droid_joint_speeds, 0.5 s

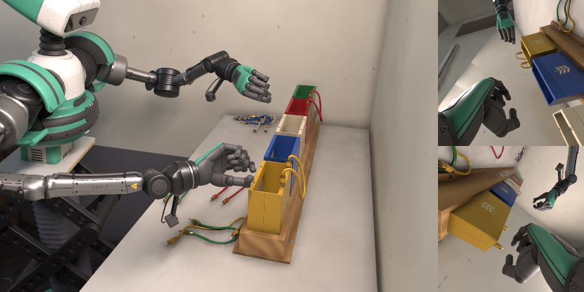R joints 62 83 -69 111 66 12 -73, 601 -295 212, 100 -10 -3, 10 99 4, 11, tips 18 29 106, 18 65 108, 6 43 74, -10 40 66, -22 39 59. L joints 67 34 -48 101 55 -40 -57, 642 14 275, 91 -12 -39, 6 99 -15, 10, tips 18 -29 106, 18 -65 108, 6 -43 74, -10 -39 65, -21 -39 59. Torso joints 247. Base. Camera 588 -1080 641, -8 90 -42, 100 8 -1

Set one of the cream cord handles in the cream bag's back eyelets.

[0.00, 0.00, 0.00, 0.00, 0.00, 0.00, 0.00, 0.89, 0.000, 0.000, 0.000, 0.000, 0.000, 0.000, 0.000, 0.000, 0.000, 0.000, 0.000, 0.000, 0.000, 0.000, 0.000, -0.07, 0.43, 0.26, 0.04, 0.43, -0.29, 0.22, 0.89, 0.000, 0.000, 0.000, 0.000, 0.000, 0.000, 0.000, 0.000, 0.000, 0.000, -0.002, 0.000, 0.000, 0.000, 0.000, 0.000, 0.000, 0.000, 0.000]
